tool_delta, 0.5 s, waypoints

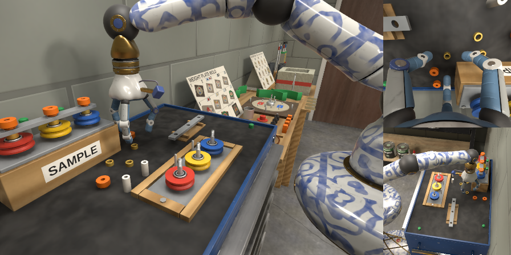R -150 242 519, 0 100 0, -86 0 -50, 65, tips 0 -41 147, 35 20 147, -35 20 147. Base. Camera 295, 0 41 91, 100 -1 0

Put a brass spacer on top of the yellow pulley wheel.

R500500511500500500469t500517500i486492500m515492500 B500500500
